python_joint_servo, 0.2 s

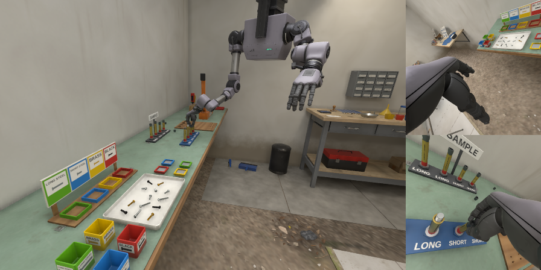R joints 2 -4 71 -42 -75 101, 397 -345 86, 0 0 -100, 3 -100 0, 12, tips 15 33 124, 22 60 126, 5 59 125, -12 43 56, -28 40 51. L joints 25 25 91 25 -79 1, 593 425 353, 0 0 -100, -100 0 0, 96, tips 15 12 123, 26 -105 124, 5 -106 125, -16 -106 122, -40 -102 103. Torso joints 717. Base. Camera 1387 642 464, -72 -63 -31, -66 75 2
right.servo_j([0.027, -0.063, 1.233, -0.734, -1.316, 1.755])
right.gripper.move(0.012)
right.move_thumb(0.015, 0.033, 0.124)
right.move_index(0.022, 0.060, 0.126)
right.move_middle(0.005, 0.059, 0.125)
right.move_ring(-0.012, 0.043, 0.056)
right.move_little(-0.028, 0.040, 0.051)
left.servo_j([0.428, 0.433, 1.595, 0.431, -1.375, 0.010])
left.gripper.move(0.096)
left.move_thumb(0.015, 0.012, 0.123)
left.move_index(0.026, -0.105, 0.124)
left.move_middle(0.005, -0.106, 0.125)
left.move_ring(-0.016, -0.106, 0.122)
left.move_little(-0.040, -0.102, 0.103)
torso.move(0.717)
base.move(0.000, 0.000, 0.000)

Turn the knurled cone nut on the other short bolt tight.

right.servo_j([0.029, -0.065, 1.231, -0.736, -1.320, 1.751])
right.gripper.move(0.000)
right.move_thumb(0.016, 0.036, 0.123)
right.move_index(0.022, 0.057, 0.125)
right.move_middle(0.005, 0.058, 0.124)
right.move_ring(-0.012, 0.042, 0.057)
right.move_little(-0.028, 0.040, 0.052)
left.servo_j([0.429, 0.434, 1.594, 0.432, -1.375, 0.010])
